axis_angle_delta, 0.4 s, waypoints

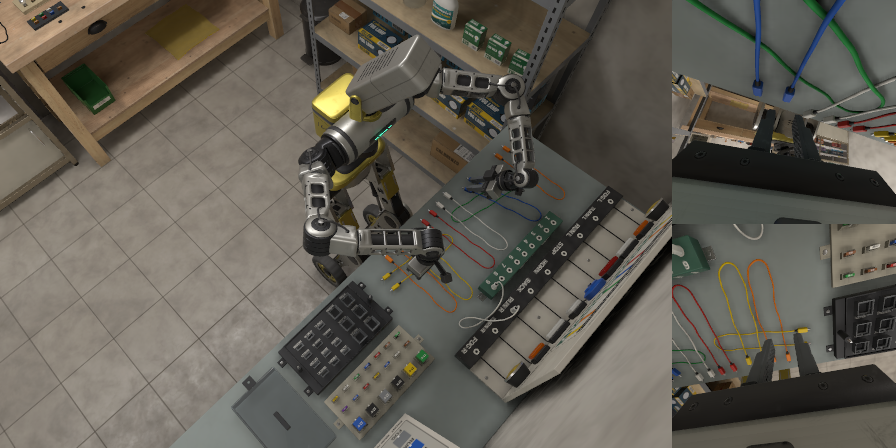R 470 -210 1028, 0 0 -100, 0 -100 0, 28. L 361 200 900, -68 -21 -70, 29 -96 0, 25. Base. Camera 726 -736 2469, -34 29 -89, 71 70 -5

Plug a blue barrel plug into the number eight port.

right position: 0.0 0.0 0.0
left position: 0.0 -0.1 -2.9; rotation: 0.02 -0.16 -0.99 1.1
base: 0.0 0.0 0.0
